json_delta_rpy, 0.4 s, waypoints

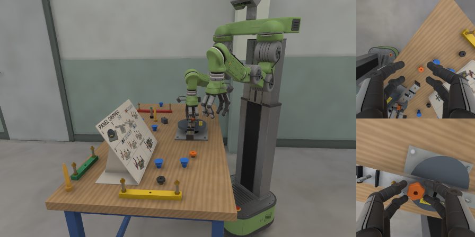R 463 13 120, 1 0 -100, -30 -95 0, 33, tips 18 -25 146, 18 25 147, -18 25 146, -18 -25 146. L 537 338 260, 0 0 -100, 100 7 0, 46, tips 18 31 146, 18 -31 146, -18 -31 146, -18 31 146. Base. Camera 1126 1099 572, -44 -84 -33, -88 47 -2

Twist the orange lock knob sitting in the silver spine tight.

{"right": {"position": {"x": 0.0, "y": -0.4, "z": 0.1}, "rotation": {"roll": -0.2, "pitch": 0.1, "yaw": 47.7}, "grip": 0.09, "thumb": {"thumb_x": 0.0, "thumb_y": 9.2, "thumb_z": 0.0}, "index": {"index_x": 0.0, "index_y": -9.7, "index_z": -0.4}, "middle": {"middle_x": 0.0, "middle_y": -9.2, "middle_z": -0.5}, "ring": {"ring_x": 0.0, "ring_y": 8.7, "ring_z": 0.0}}, "left": {"position": {"x": 0.0, "y": 0.3, "z": 0.0}, "rotation": {"roll": 0.1, "pitch": 0.1, "yaw": 0.0}, "thumb": {"thumb_x": 0.0, "thumb_y": 0.5, "thumb_z": -0.1}, "index": {"index_x": 0.0, "index_y": 0.6, "index_z": 0.4}, "middle": {"middle_x": 0.0, "middle_y": 0.6, "middle_z": 0.4}, "ring": {"ring_x": 0.0, "ring_y": -0.6, "ring_z": 0.4}}, "base": {"forward": 0.1, "left": 0.0, "turn_left": 0.0}}
